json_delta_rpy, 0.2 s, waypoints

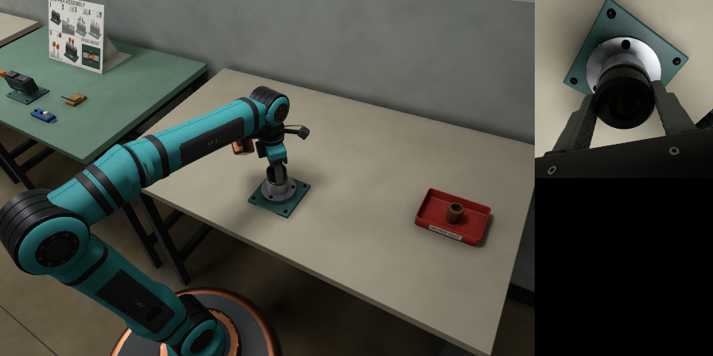R 480 -41 99, 0 0 -100, -61 -79 0, 58. Camera -106 -589 881, 50 50 -71, 62 -78 -11

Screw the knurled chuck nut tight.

{"arm": {"position": {"x": -0.5, "y": -0.9, "z": 0.1}, "rotation": {"roll": -0.3, "pitch": -0.4, "yaw": -39.0}, "grip": 0.43}}
